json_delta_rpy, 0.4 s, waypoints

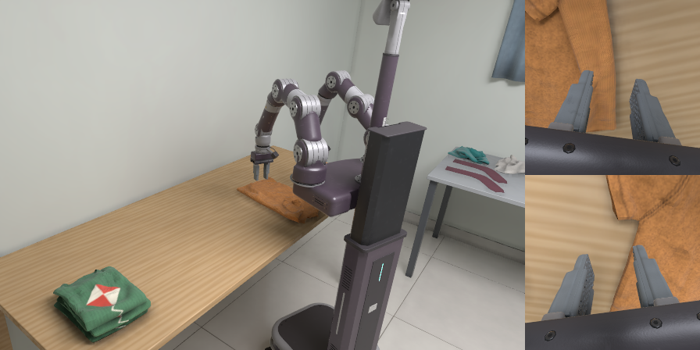R 435 -171 124, -4 -3 -100, -57 82 0, 43. L 444 119 143, -5 1 -100, 11 99 1, 40. Base. Camera -939 1145 920, 73 -55 -41, -57 -82 7

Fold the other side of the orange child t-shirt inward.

{"right": {"position": {"x": 0.3, "y": -0.3, "z": -0.2}}, "left": {"position": {"x": 0.2, "y": -0.4, "z": -0.1}}, "base": {"forward": 7.9, "left": 68.8, "turn_left": -12.6}}
